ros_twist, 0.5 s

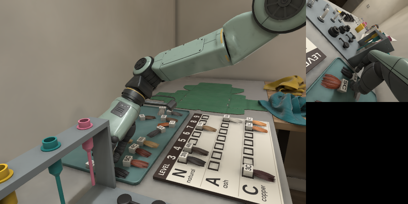R 476 465 832, 12 30 -95, -70 70 13, 21, tips 19 28 149, 20 84 150, 8 52 89, -13 48 80. Base. Camera -7 514 1149, 89 -32 -32, -35 -94 -3

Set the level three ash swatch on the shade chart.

twist: {linear: {x: 0.030, y: -0.027, z: -0.002}, angular: {x: -0.02, y: -0.02, z: -0.04}}
gripper: {position: 0.022}
thumb: {thumb_x: 0.000, thumb_y: 0.000, thumb_z: 0.000}
index: {index_x: 0.000, index_y: 0.000, index_z: 0.000}
middle: {middle_x: 0.000, middle_y: 0.000, middle_z: 0.000}
ring: {ring_x: 0.000, ring_y: 0.000, ring_z: 0.000}
cmd_vel: {linear: {x: 0.000, y: 0.000}, angular: {z: 0.000}}
